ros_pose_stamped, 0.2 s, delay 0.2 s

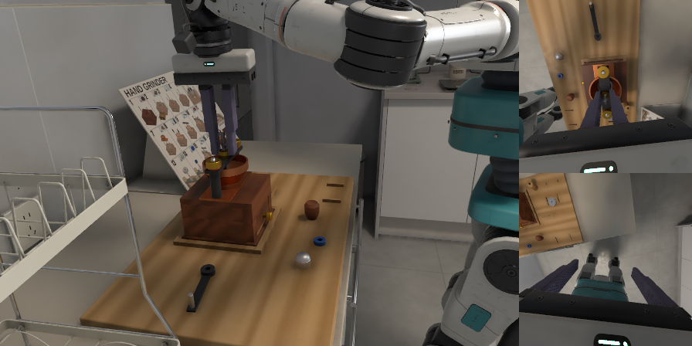R 305 7 347, 0 0 -100, 0 -100 0, 128. L 428 482 186, 2 -7 -100, 91 40 0, 19. Base. Camera -36 998 415, 56 -74 -38, -81 -58 -5
right_pose: {position: {x: 0.3046, y: 0.0068, z: 0.3475}, orientation: {x: -1.000, y: 0.000, z: 0.000, w: 0.000}}
right_gripper: {position: 0.1280}
left_pose: {position: {x: 0.4281, y: 0.4824, z: 0.1860}, orientation: {x: 0.546, y: 0.837, z: -0.021, w: 0.028}}
left_gripper: {position: 0.0194}
base: {forward: 0.0000, left: 0.0000, turn_left: 0.000}

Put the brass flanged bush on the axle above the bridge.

right_pose: {position: {x: 0.3048, y: 0.0066, z: 0.3471}, orientation: {x: -1.000, y: 0.000, z: 0.000, w: 0.000}}
left_pose: {position: {x: 0.4293, y: 0.4805, z: 0.1813}, orientation: {x: 0.546, y: 0.837, z: -0.024, w: 0.031}}
left_gripper: {position: 0.0001}
base: {forward: -0.0001, left: 0.0001, turn_left: 0.000}
